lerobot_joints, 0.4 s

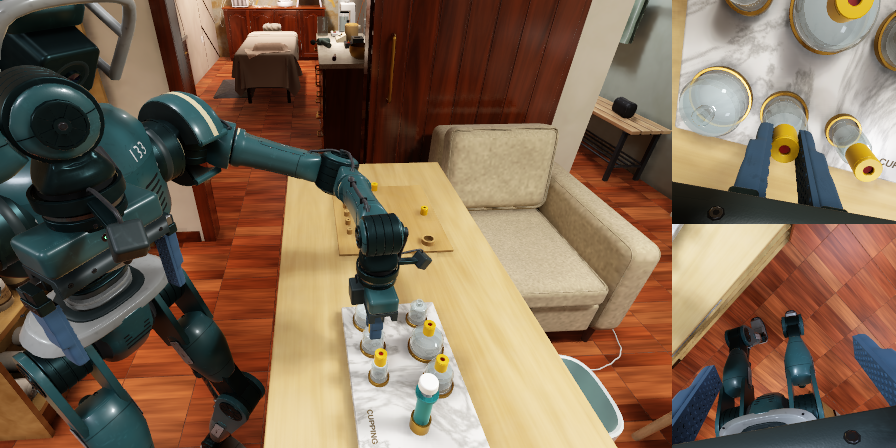R joints 124 42 -88 114 -57 101 -104, 341 -142 331, 0 0 -100, 0 -100 0, 110. L joints 69 34 -68 91 72 -100 89, 501 164 81, 1 1 -100, 60 -80 0, 20. Torso joints 419. Base. Camera 667 -290 637, -39 72 -57, 88 48 0
{"right_j1.pos": 123.8, "right_j2.pos": 41.9, "right_j3.pos": -88.4, "right_j4.pos": 113.9, "right_j5.pos": -56.8, "right_j6.pos": 100.9, "right_j7.pos": -104.3, "right_grip.pos": 100, "left_j1.pos": 68.9, "left_j2.pos": 33.7, "left_j3.pos": -68.1, "left_j4.pos": 91.0, "left_j5.pos": 71.6, "left_j6.pos": -99.9, "left_j7.pos": 89.0, "left_grip.pos": 18, "t1.pos": 419.4, "forward.pos": 0.0, "left.pos": 0.0, "turn_left.pos": 0.0}

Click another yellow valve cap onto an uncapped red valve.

{"right_j1.pos": 123.7, "right_j2.pos": 42.0, "right_j3.pos": -88.4, "right_j4.pos": 114.0, "right_j5.pos": -56.8, "right_j6.pos": 100.9, "right_j7.pos": -104.3, "right_grip.pos": 100, "left_j1.pos": 68.7, "left_j2.pos": 33.6, "left_j3.pos": -68.2, "left_j4.pos": 91.0, "left_j5.pos": 71.4, "left_j6.pos": -99.7, "left_j7.pos": 88.9, "left_grip.pos": 29, "t1.pos": 419.4, "forward.pos": -0.1, "left.pos": 0.1, "turn_left.pos": 0.0}
